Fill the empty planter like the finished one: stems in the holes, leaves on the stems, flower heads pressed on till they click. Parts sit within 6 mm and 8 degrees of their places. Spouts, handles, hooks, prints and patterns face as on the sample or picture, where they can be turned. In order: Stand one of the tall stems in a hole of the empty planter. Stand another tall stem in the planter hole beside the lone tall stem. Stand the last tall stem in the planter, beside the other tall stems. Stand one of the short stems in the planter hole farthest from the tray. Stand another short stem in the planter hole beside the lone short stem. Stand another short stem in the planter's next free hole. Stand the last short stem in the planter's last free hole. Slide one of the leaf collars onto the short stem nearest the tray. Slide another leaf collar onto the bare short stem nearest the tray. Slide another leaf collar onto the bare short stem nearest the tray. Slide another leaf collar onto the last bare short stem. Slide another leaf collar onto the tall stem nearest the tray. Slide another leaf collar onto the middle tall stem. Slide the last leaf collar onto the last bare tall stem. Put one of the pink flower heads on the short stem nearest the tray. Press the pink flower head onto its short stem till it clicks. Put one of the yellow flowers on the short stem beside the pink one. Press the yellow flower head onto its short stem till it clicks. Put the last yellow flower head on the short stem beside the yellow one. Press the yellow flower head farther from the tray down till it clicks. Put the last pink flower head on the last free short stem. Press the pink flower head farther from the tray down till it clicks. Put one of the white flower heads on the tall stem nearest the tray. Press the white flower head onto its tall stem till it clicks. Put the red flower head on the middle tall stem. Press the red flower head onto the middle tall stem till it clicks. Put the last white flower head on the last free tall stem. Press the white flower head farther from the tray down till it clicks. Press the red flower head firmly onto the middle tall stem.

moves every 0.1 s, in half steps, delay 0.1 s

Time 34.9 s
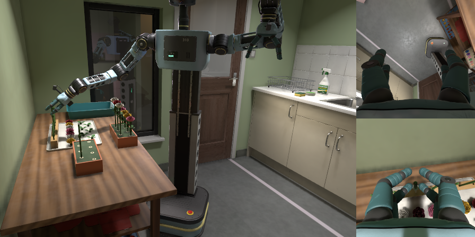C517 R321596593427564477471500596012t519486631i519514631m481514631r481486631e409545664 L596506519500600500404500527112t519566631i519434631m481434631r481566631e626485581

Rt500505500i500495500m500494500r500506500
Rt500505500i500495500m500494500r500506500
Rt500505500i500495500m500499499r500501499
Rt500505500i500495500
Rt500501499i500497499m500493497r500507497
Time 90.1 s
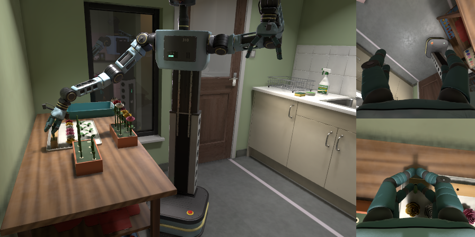C517 R333616563458587473448501585000t519494631i519508631m481510631r481490631e407544630 L596506519500600500404500527112t519566631i519434631m481434631r481566631e626485581

R502462504
R500438502
R504426502
R522430497e491498534
R548444491
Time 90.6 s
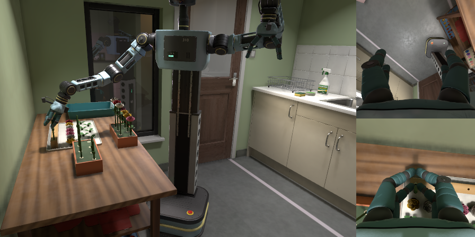C517 R333606563457586473448501585000t519494631i519507630m481509632r481490632e406545635 L596506519500600500404500527112t519566631i519434631m481434631r481566631e626485581

R580460486
R605470485500498500500
R620478486
R624482488
R626486490e533526525
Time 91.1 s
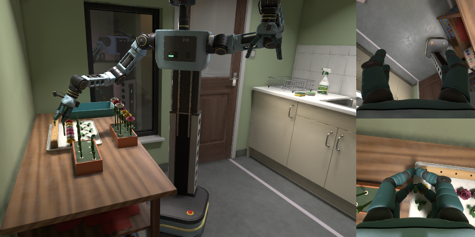C517 R352598560457586473447500585000t519494631i519507630m481509632r481490632e409549643 L596506519500600500404500527112t519566631i519434631m481434631r481566631e626485581

R626490492e531524519
R626492488502498498500
R623494478
R609498453
R592502429500498500500
